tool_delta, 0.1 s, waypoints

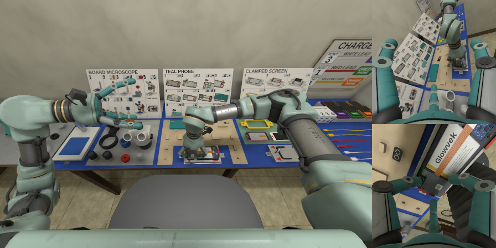R 31 553 299, 0 100 0, 3 0 -100, 59, tips 0 -35 140, 35 19 141, -33 17 139. L -168 269 301, 90 26 36, 38 -3 -92, 142, tips 0 82 147, 71 -41 147, -71 -41 147. Base. Head 0 49. Camera 600, 0 75 66, 100 0 0

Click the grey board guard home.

R500500493500500500499t500498499i497500498m500500499 L501500500500500500500 B500500500 E499499
